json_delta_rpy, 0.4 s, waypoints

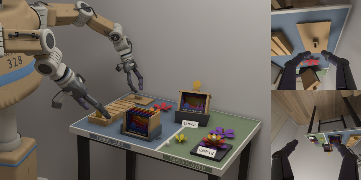R 404 -141 266, 45 44 -77, -77 64 -9, 102, tips 0 -60 146, 0 59 147. L 380 657 63, 41 -15 -90, 34 94 0, 29, tips 0 23 146, 0 -22 146. Base. Camera 784 -1397 807, -19 92 -34, 98 21 3

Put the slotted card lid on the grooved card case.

{"right": {"position": {"x": 0.0, "y": -0.1, "z": -0.1}, "rotation": {"roll": 0.1, "pitch": 0.0, "yaw": 0.0}, "thumb": {"thumb_x": 0.0, "thumb_y": -0.2, "thumb_z": 0.0}, "index": {"index_x": 0.0, "index_y": 0.4, "index_z": -0.1}}, "left": {"position": {"x": 0.5, "y": -2.4, "z": -36.4}, "rotation": {"roll": -0.1, "pitch": -0.4, "yaw": 1.7}, "thumb": {"thumb_x": 0.0, "thumb_y": 0.6, "thumb_z": -0.1}, "index": {"index_x": 0.0, "index_y": 0.0, "index_z": 0.7}}}
